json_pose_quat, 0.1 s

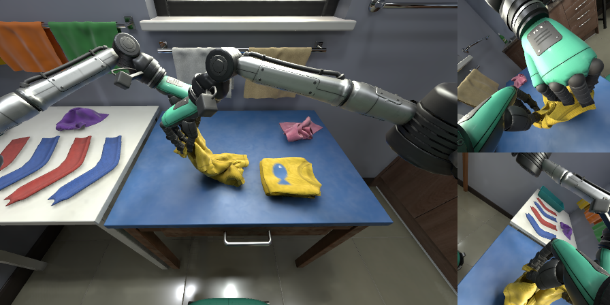R 483 112 930, -1 1 -100, 7 100 1, 0, tips 14 36 125, 21 50 125, 4 52 126, -12 47 122, -27 49 110. L 597 113 929, 0 -8 -100, -8 99 -8, 0, tips 17 -47 124, 23 -62 126, 2 -49 125, -12 -48 122, -28 -50 109. Base. Head 0 33. Camera 181 0 1219, 70 0 -71, 0 -100 0
{"right": {"position": [0.483, 0.112, 0.930], "rotation": [0.005, -0.036, -0.999, -0.005], "gripper": 0.000, "thumb": [0.014, 0.036, 0.125], "index": [0.021, 0.050, 0.125], "middle": [0.004, 0.052, 0.126], "ring": [-0.012, 0.047, 0.122], "little": [-0.027, 0.049, 0.110]}, "left": {"position": [0.597, 0.113, 0.929], "rotation": [0.000, 0.039, -0.998, 0.040], "gripper": 0.000, "thumb": [0.017, -0.047, 0.124], "index": [0.023, -0.062, 0.126], "middle": [0.002, -0.049, 0.125], "ring": [-0.012, -0.048, 0.122], "little": [-0.028, -0.050, 0.109]}, "base": [0.000, 0.000, 0.000], "head": [-0.001, 0.577]}

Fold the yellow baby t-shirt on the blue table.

{"right": {"position": [0.483, 0.131, 0.913], "rotation": [0.004, -0.035, -0.999, -0.005], "thumb": [0.020, 0.076, 0.104], "index": [0.018, 0.028, 0.115], "middle": [0.005, 0.040, 0.120]}, "left": {"position": [0.597, 0.132, 0.911], "rotation": [0.002, 0.035, -0.999, 0.032], "thumb": [0.020, -0.080, 0.103], "index": [0.020, -0.039, 0.117], "middle": [0.005, -0.040, 0.120], "ring": [-0.012, -0.049, 0.122], "little": [-0.028, -0.051, 0.109]}}
